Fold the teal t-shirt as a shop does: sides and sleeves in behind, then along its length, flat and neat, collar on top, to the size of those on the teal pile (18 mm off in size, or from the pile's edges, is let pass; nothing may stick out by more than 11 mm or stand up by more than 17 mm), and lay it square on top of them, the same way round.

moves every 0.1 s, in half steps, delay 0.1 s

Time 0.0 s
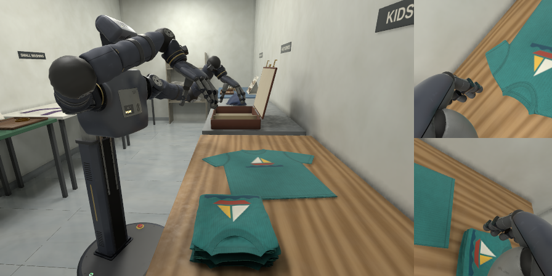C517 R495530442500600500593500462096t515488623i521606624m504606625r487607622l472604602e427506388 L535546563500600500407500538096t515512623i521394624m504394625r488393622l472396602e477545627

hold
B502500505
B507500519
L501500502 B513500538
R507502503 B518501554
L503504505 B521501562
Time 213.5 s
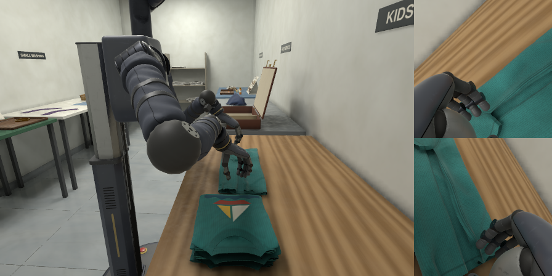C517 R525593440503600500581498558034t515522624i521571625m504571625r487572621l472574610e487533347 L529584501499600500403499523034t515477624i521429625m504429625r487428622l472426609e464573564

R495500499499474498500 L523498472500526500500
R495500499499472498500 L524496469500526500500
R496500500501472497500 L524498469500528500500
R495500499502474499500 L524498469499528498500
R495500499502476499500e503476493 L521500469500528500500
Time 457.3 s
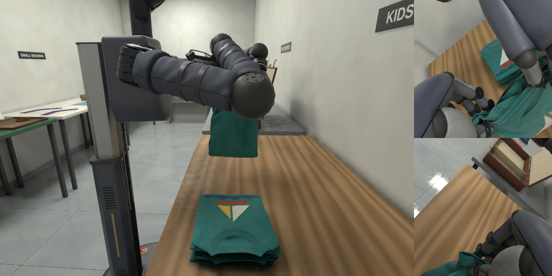C517 R513535471500600500508500600000t515535625i521551626m502549627r487547622l472549609e526516374 L546538467497600500508500600000t515460623i529446625m506443626r487451622l472449609e522506562

R500500507500498500500 L500498512 B500500491
R501498509500498500500 L501498513500496500500 B500500490
R501498509500496500500 L501500513 B500500489
R499500510500496500500 L501500513500496500500 B500500488
R497500511500496500500 L500500516500496500500 B500500487
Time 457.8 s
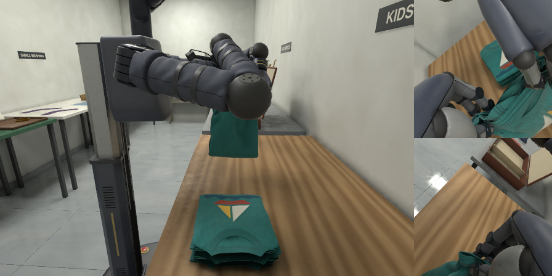C517 R513535470500600500509500600000t515535625i521551626m502549627r487547622l472549609e524517373 L546538467497600500509500600000t515460623i529446625m506443626r487451622l472449609e524506562

R498500513500496500500 L500500519500496500500 B500500486
R499498514500496500500 L500500519500496500500 B500500485
R499498514500494500500 L501500521500494500500 B500500484
R500500516500494500500 L500500523500494500500 B500500483
R500500516502494499500 L501500525500494500500 B500500482
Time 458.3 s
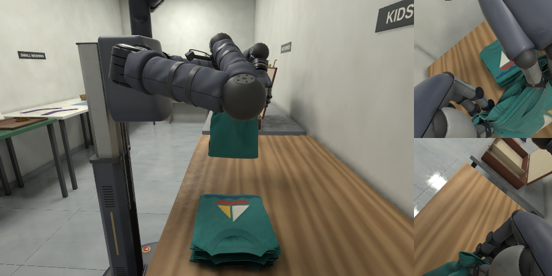C517 R513535469500600500510500600001t515535625i521551626m502550627r487547622l472549609e521517372 L546538465497600500510500599000t515460623i529446625m506443626r487451622l472449609e527507562

R499500517502494499500 L501498525500494500500 B500500481
R500500519500494500500 L499498526500494500500 B500500481
R501498521500492500500 L500500528500494500500 B500500480
R501498521500492500500 L502500529500492500500 B500500479
R499500522500492500500 L502500529500492500500 B500500478
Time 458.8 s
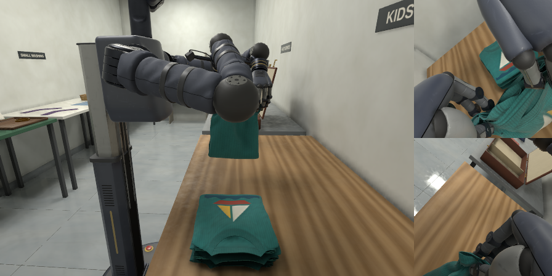C517 R513535469500600500510500599001t515535625i521551626m502550627r487547622l472549609e516517371 L545538464497600500511500599000t515460623i529446625m506443626r487451622l472449609e531507562

R499500522500492500500 L501500532500492500500e484494531 B500500478
R499500522500492500500 L499500533501492502500e483490534 B500500477
R500500523500492500500 L500498535501492502500e484492531 B500500477
R498500524500492500500 L502498534502492499500e481500535 B500500477
R499498526500492500500 L503498536502492499500 B500500476
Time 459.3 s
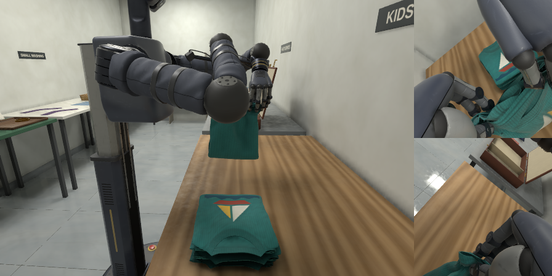C517 R513535468500600500511500599001t515535625i521551626m502550627r487547622l472549609e511517370 L545538464496600500512500599000t515460623i529446625m506443626r487451622l472449609e534506562

R499500526500492500500 L501500537500490500500 B500500475
R498500524500490500500 L500502535500490500500 B500500475
R501498525500490500500 L501500537500492500500 B500500475
R499500526500490500500 L502500538500492500500 B500500475
R500500528502490499500 L502500538500490500500 B500500475
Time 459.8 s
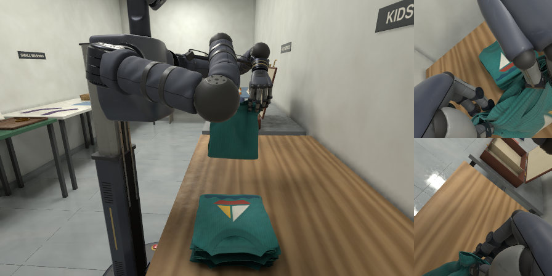C517 R513535468500600500511500599001t515535625i521551626m502550627r487547622l472549609e507517370 L545538463497600500512500599000t515460623i529446625m506443626r487451622l472449609e536506562

R500498528501490497500 L501498537500490500500 B500500475
R499498526499492498500 L500498538500490500500 B500500474
R499500526500492500500 L501500539500490500500 B500500474
R499500526500490500500 L502500538501490502500 B500500475
R500500528500490500500 L502500538501490502500 B500500475
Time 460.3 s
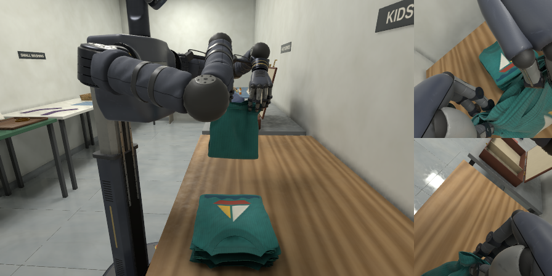C517 R513535467500600500512500599001t515535625i521551626m502550627r487547622l472549609e500517371 L545538463497600500512500599000t515460623i529446625m506443626r487451622l472449609e539506563

R500500528500490500500 L502500538500490500500 B500500475
R500498528500490500500 L502500538500490500500 B500500475
R499498526500490500500 L501500539500492500500 B500500475
R499500526500490500500 L500500538500492500500 B500500476
R499500526502490499500 L501500537502490499500 B500500476
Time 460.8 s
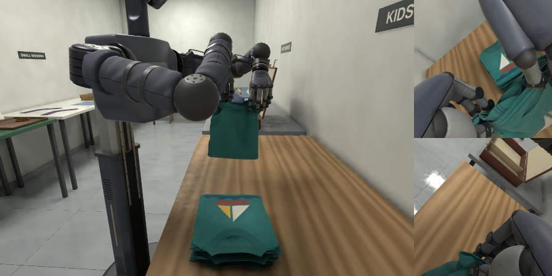C517 R513535467500600500512500599001t515535625i521551626m502550627r487547622l472549609e496516372 L545538463496600500512500599000t515460623i529446625m506443626r487451622l472449609e540505563

R499500526502492499500 L503500536502490499500 B500500477
R499500526500492500500 L501498537500492500500 B500500477
R501498525500490500500 L501498537500492500500 B500500478
R501498525500490500500 L501500537500492500500 B500500478
R498500524500492500500 L502500534500492500500 B500500478
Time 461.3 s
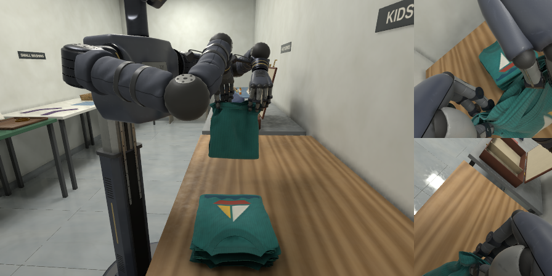C517 R513535468500600500512500599001t515535625i521551626m502550627r487547622l472549609e492516373 L545538463497600500512500599000t515460623i529446625m506443626r487451622l472449609e541504564

R499500522500492500500 L501500532500492500500 B500500479
R499498522500492500500 L500500531501492502500 B500500480
R499498522500492500500 L501500532501492502500 B500500481
R500500523500492500500 L503500531500492500500 B500500482
R501500521500492500500 L502498529500492500500 B500500483
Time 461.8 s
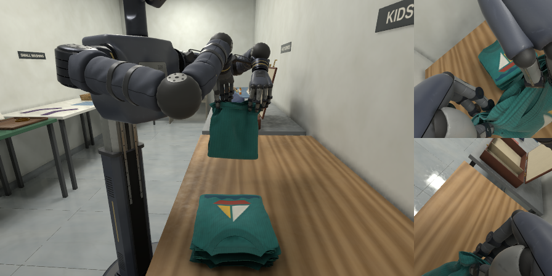C517 R512535468500600500511500599001t515535625i521551626m502550627r487547622l472549609e487516374 L545538464496600501512500599000t515460623i529446625m506443626r487451622l472449609e541502564

R500500519500494500500 L500498528500492500500 B500500484
R499500517500494500500 L499500526500492500500 B500500484
R499500517500494500500 L501500525500494500500 B500500485
R499500517499494498500 L500500523500494500500 B500500486
R500500516499494498500 L502500522502494499500 B500500487
